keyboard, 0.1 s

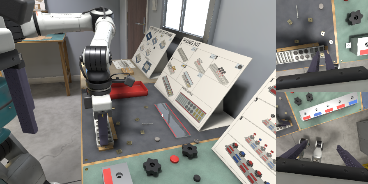R -197 199 189, 0 100 0, -16 0 -99, 128. L -99 385 448, 0 100 0, 27 0 -96, 19. Base. Camera 412, 1 44 90, 100 -3 0

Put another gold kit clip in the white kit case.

L> r3 z7
